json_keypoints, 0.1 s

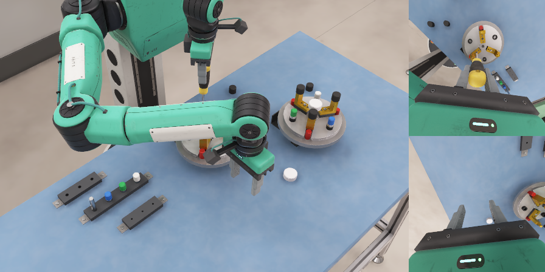R 696 -241 223, 0 0 -100, -100 0 0, 56. L 409 -117 280, -1 1 -100, 67 -74 -1, 32. Base. Camera 1135 -741 1116, -50 43 -75, 66 75 0
{"right": {"points": [695.2, -241.4, 342.7, 733.4, -241.2, 222.8, 657.8, -241.1, 222.6]}, "left": {"points": [409.4, -118.0, 399.9, 426.2, -136.2, 279.7, 391.3, -97.8, 280.2]}, "base": [0.0, 0.0, 0.000]}

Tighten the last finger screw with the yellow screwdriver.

{"right": {"points": [695.0, -241.2, 342.8, 733.2, -241.0, 223.0, 657.6, -240.9, 222.7]}, "left": {"points": [409.2, -117.9, 399.5, 415.2, -124.3, 279.4, 401.7, -109.4, 279.7]}, "base": [0.1, -0.2, 0.000]}
